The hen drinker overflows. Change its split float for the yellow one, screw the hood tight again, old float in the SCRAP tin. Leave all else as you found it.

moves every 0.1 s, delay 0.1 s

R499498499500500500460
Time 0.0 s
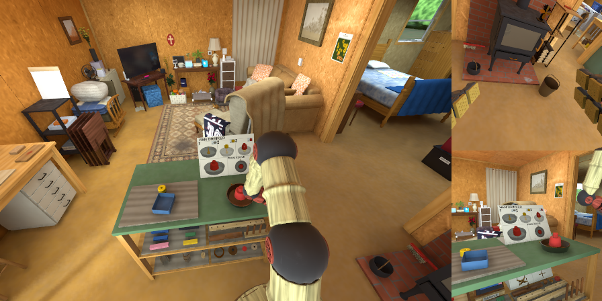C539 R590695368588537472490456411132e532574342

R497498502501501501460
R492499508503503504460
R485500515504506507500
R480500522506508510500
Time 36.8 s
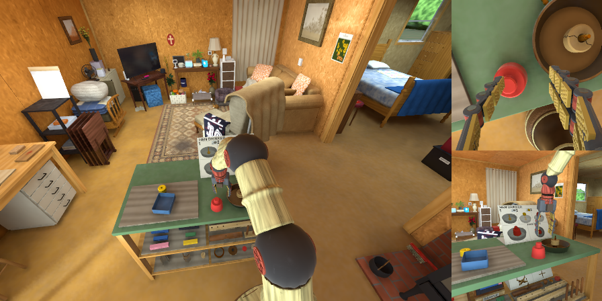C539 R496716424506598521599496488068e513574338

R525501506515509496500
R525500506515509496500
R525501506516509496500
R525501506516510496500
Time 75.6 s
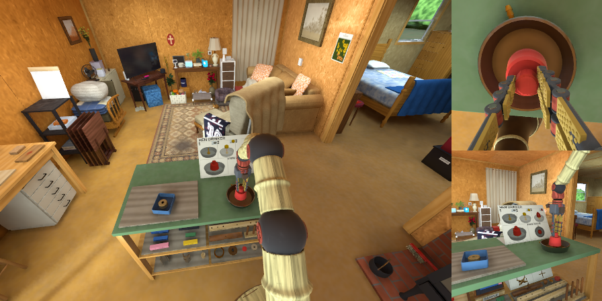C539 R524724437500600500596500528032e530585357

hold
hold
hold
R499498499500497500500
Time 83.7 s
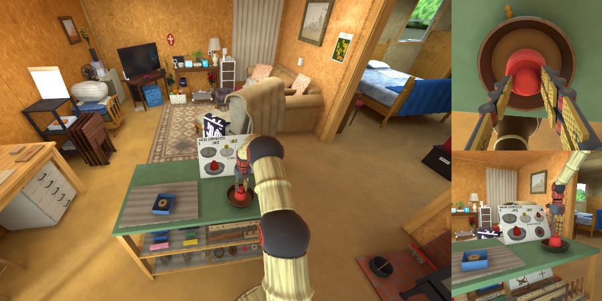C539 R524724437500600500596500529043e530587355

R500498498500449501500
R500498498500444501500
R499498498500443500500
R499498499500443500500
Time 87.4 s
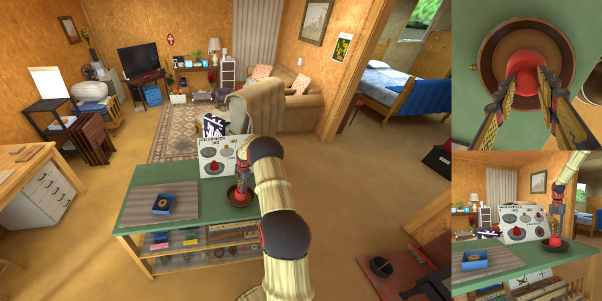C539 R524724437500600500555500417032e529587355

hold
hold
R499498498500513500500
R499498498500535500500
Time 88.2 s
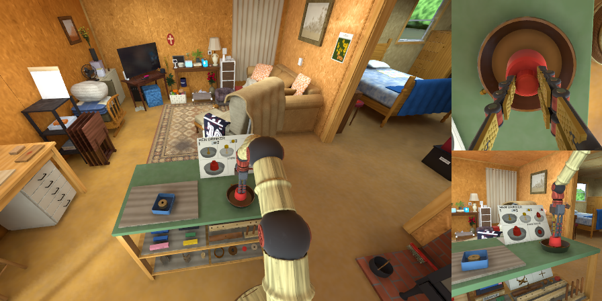C539 R524724437500600500505500400032e529587355

R499498499500557500500
R499498499500558500500
R499498499500558500500
R499498499500558500500
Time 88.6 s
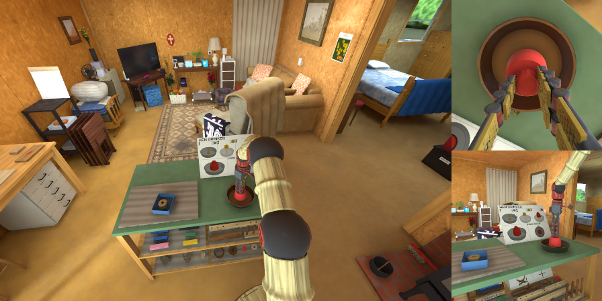C539 R524724437500600500423500437032e529587355

R499498499500557500500
R499498499500557500500
R499498499500557499500
R499498499500557499500
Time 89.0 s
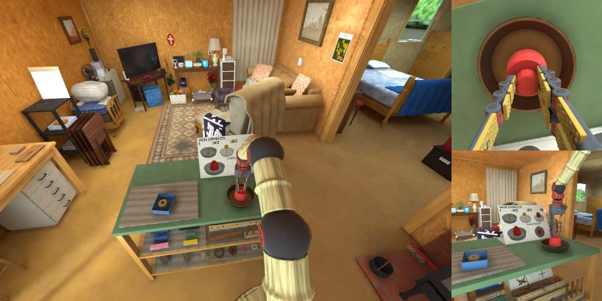C539 R524724437500600500401500515032e530588355

R500498499500557499500
R500498499500557499500
R500498499500557499500
R500498499500557499500
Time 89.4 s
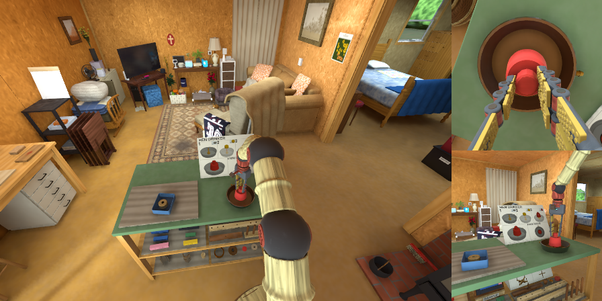C539 R524724437500600500445500584032e530588355

R500498499500557499500
R500498499500557500500
R500498499500557500500
R500498499500557500500
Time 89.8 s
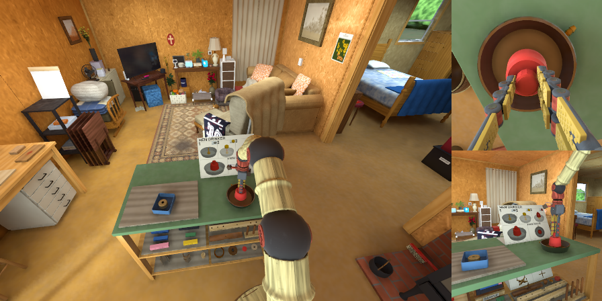C539 R524724437500600500525500597032e530587355

R500498499500557500500
R500498498499557500500
R500498498499545500500
R500497498500523500500
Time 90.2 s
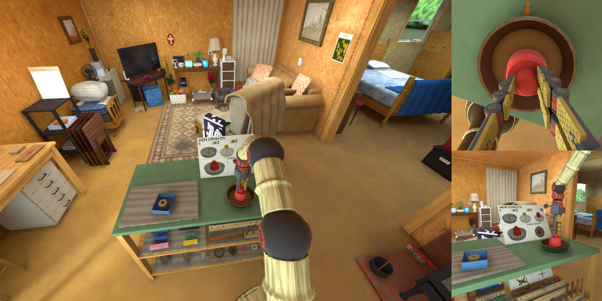C539 R524724437500600500589500546032e530588355

Re498503507
hold
hold
hold
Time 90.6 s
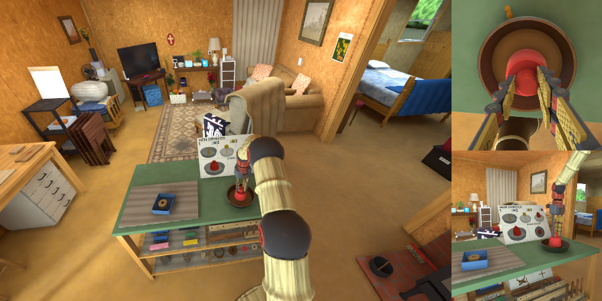C539 R524724436500600500596500527032e530587355

R500497498500499500511
hold
hold
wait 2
R500498499500500500500
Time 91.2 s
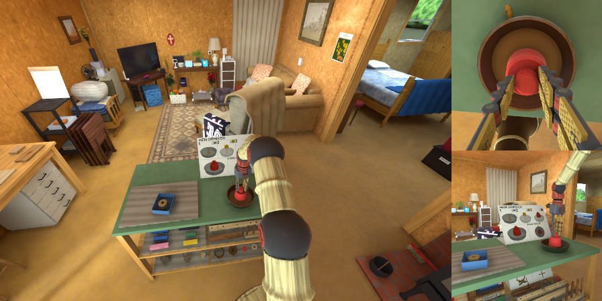C539 R524724436500600500596500528040e530587355

R499499499
hold
R499498499500488500500
R500498498500467500500
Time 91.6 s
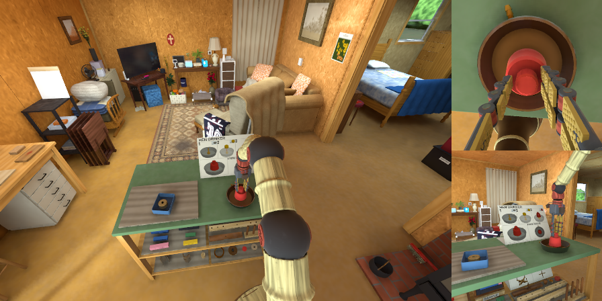C539 R524724437500600500596500529043e530587355

R500498498500452500500
R500498498500447500500
R499498499500446500500
R499498499500446500500
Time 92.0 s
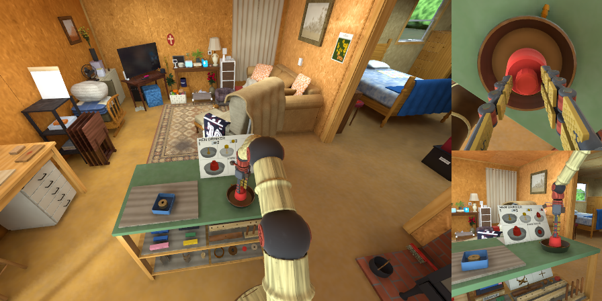C539 R524724437500600500556500583043e530587355

R499498499500446501500
R500498498500446501500
R500498498500446500500
R500498498500446500500
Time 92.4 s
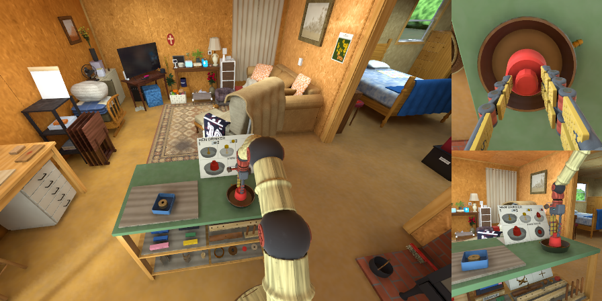C539 R524724437500600500480500598043e530587355

R499498499500446500500
R500498499500446500500
R500498498500446500500
R500498498500446501500
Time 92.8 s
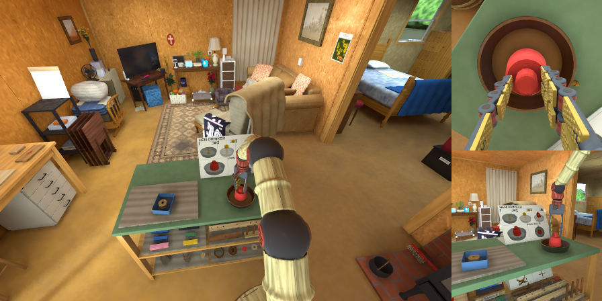C539 R524724437500600500422500562043e530588355

R500498498500446501500
R500498499500446500500
R499498499500446500500
R499499498500446500500
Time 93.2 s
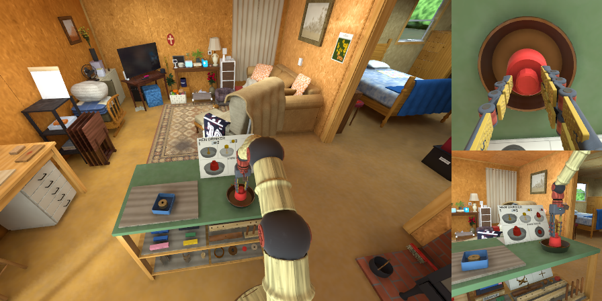C539 R524724437500600500402500478043e530588355

R499499498500446500500
R500498498501446500500
R500498499501446501500
R500498498500446500500
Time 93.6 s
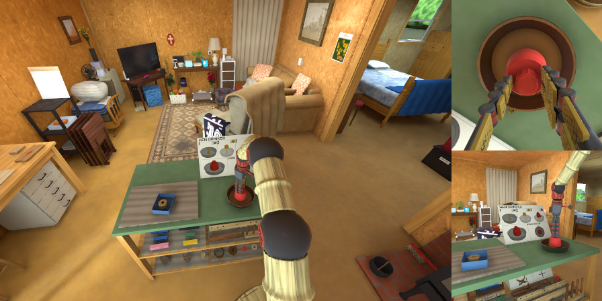C539 R524724436500600500447500415043e530588355

R500498499500446500500
R499498499500446500500
R499498499500458500500
R499498498500479500500
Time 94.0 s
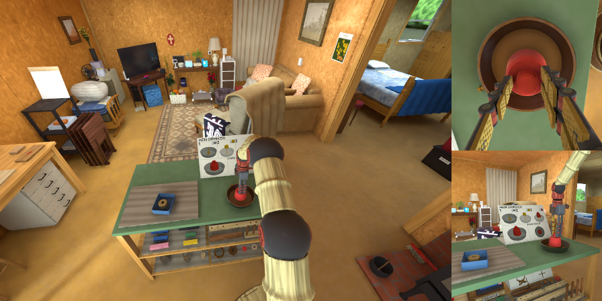C539 R524724437500600500522500402043e530588355

hold
hold
hold
R500498499500500500460
R500498499500500500460
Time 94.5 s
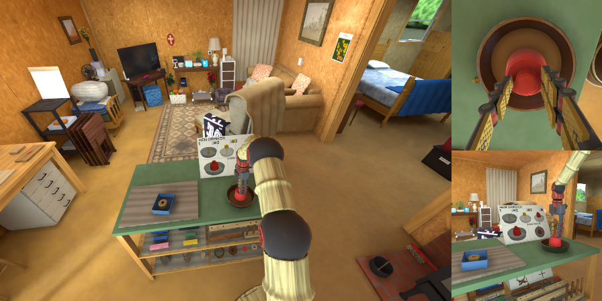C539 R524724437500600500532500405043e530588355

R500498499500500500460
Re498501505
R499498498501500500460
hold
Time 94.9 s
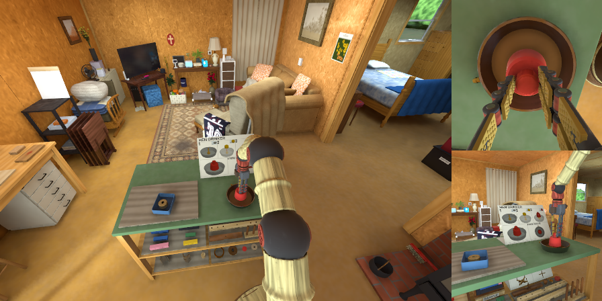C539 R524724437500600500532500405033e530587355

R499498498500500500500
hold
hold
hold
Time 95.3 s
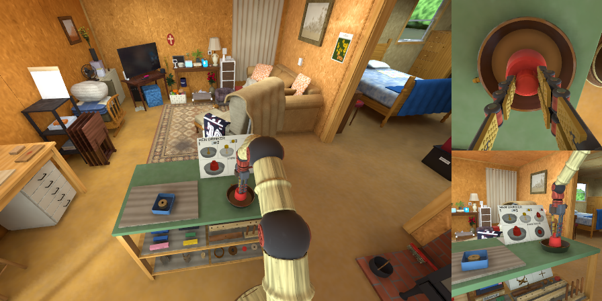C539 R524724437500600500532500405032e529587355

R499498498500511500500
R499498498500531500500
R499499498500546500500
R499499498500551500500
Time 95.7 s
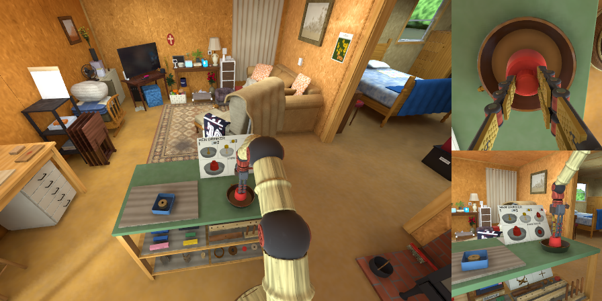C539 R524724437500600500504500400032e529587355

R499499498500551500500
R499499499500551500500
R499499499500552500500
R499499499500552500500
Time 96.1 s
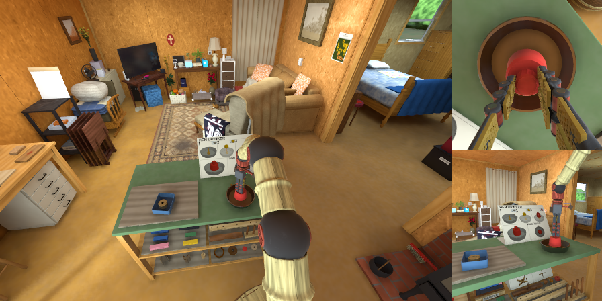C539 R524724437500600500435500424032e529587355

R499499499500551500500
R499499499500551500500
R499499499500552500500
R499499499500552500500
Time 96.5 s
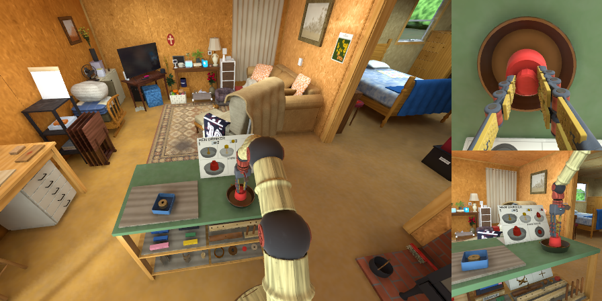C539 R524724437500600500401500488032e529587355

R499499499500551500500
R500499499500551500500
R500499499499551500500
R500499499499551500500
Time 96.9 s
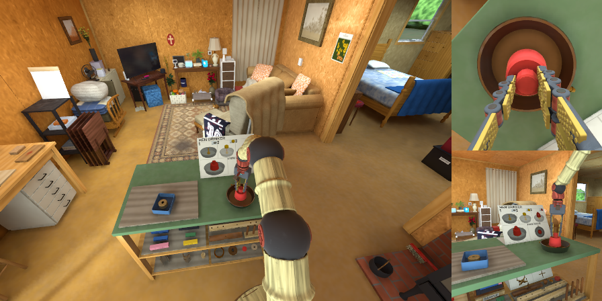C539 R524724437500600500419500559032e530587355

R500499499500547499500
R500499499500538499500
R500499499500529499500
R500499499500522500500
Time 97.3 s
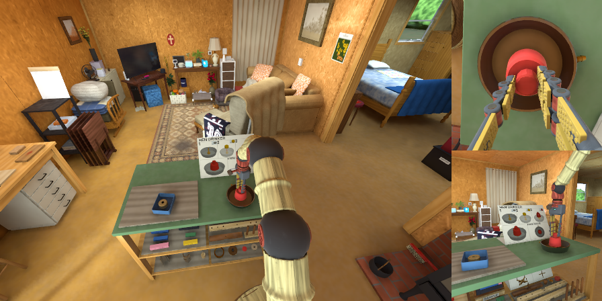C539 R524724437500600500462500592032e530588355

R500499499500515500500
hold
hold
hold
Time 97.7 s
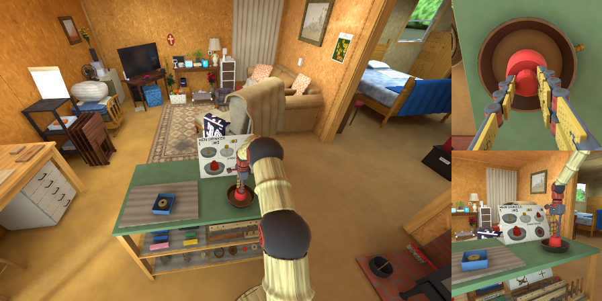C539 R524725437500600500482500598032e530588355

R501499499500501500538
hold
hold
hold
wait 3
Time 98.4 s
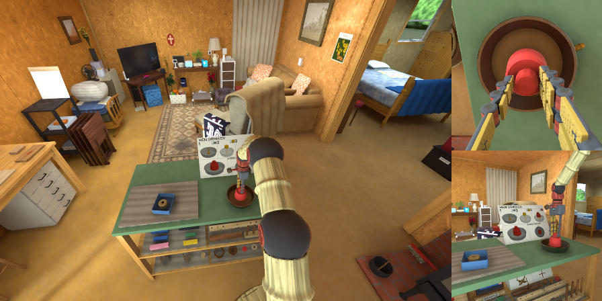C539 R524725437500600499483501598042e530588355

hold
hold
hold
R499492499
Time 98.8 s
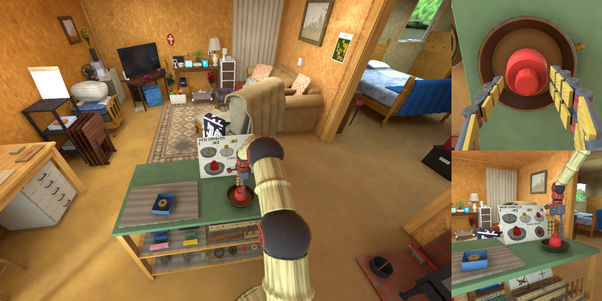C539 R524725437500600499483501599070e530588355

R499482498
R500468497502500500500
R500457493503500500500
R501453486507500501500
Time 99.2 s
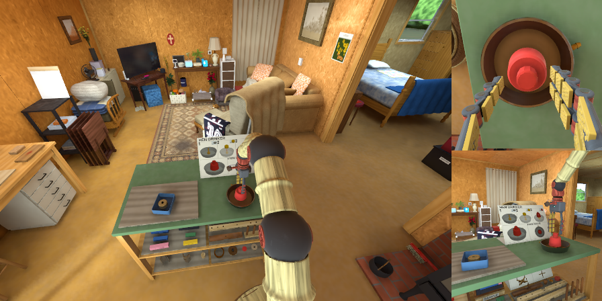C539 R524719436500600500483500599070e530583352

R501461475512500501500
R502471467516500501500
R502478465517500501500
R502483468516500501500
